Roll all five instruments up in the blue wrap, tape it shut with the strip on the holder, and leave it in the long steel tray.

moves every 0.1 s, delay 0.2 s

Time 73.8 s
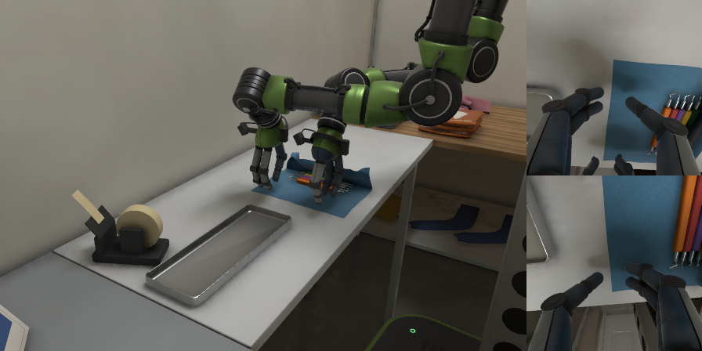C523 R533608471500600500555500584030t500476645i512523647m488523646e622541519 L504608491500600500555500584030t500524645i512477646m488477646e574545445

R501510500 L502509500
R501514500500502500500 L502514501500502500500
R501514500 L503514501
R501512500 L502513501
R502510500t500504500i500495500m500496500 L502510501t500496500i500504500m500503500
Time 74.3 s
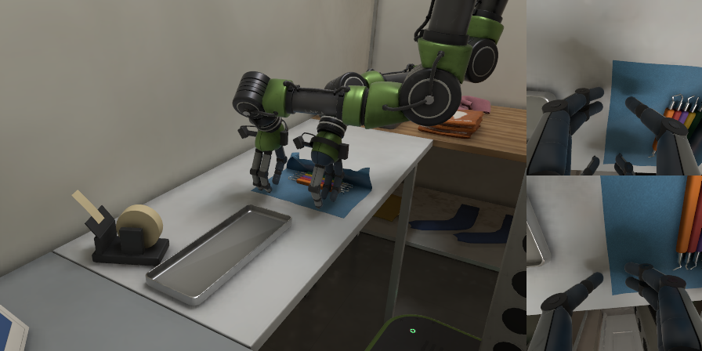C523 R533611471500600500556500583030t500476645i512523647m488523646e621541519 L504611491500600500556500583030t500524645i512477646m488477646e574545445

R502506501t500505500m500495500 L502506502m500504500
R503503502i500494500 L503502502t500496500i500504500m500504500
R503502503t500505500i500495500m500495500 L503501502t500496500i500504500m500504500
R503502503t500505500i500495500m500496500 L503501502t500496500i500504500m500504500
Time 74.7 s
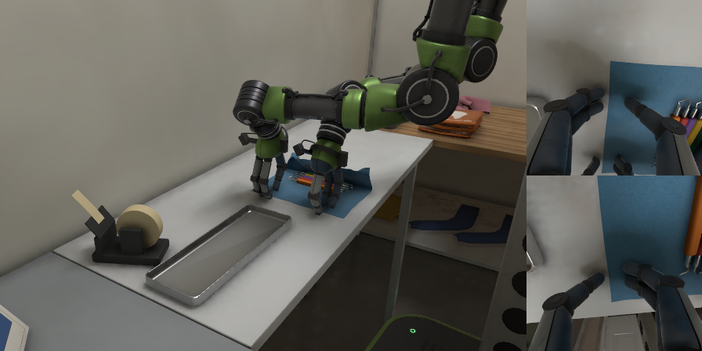C523 R533614471500600500556500583023t500480645i512520647m488519646e621541519 L504614491500600500556500583024t500521645i512480646m488480646e573545446

R503502503t500505500i500495500m500496500 L503501502t500496500i500504500m500504500
R504502503t500505500i500495500m500496500 L503501502t500496500i500504500m500504500
R504502504t500505500i500495500m500496500 L503501502i500504500m500504500
R504502504t500505500i500495500m500496500 L504501502t500497500i500505500m500504500
